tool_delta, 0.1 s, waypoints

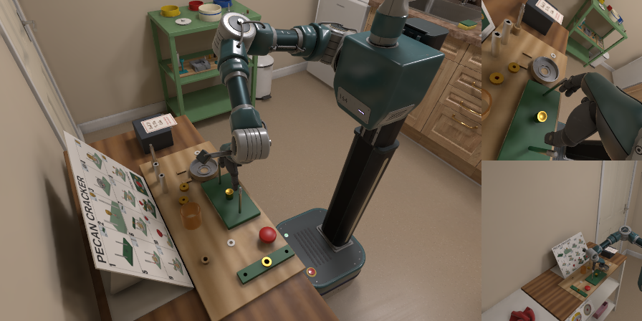R -21 620 576, 0 100 -1, -31 1 95, 78, tips 15 0 124, 24 94 126, 7 93 125, -10 40 66, -21 39 60. Base. Camera 746, 1 70 71, 100 -2 0

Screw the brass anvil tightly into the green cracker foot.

R506518461500500476518t500487499i500512499m500513500r500500499l501500499 B501499500
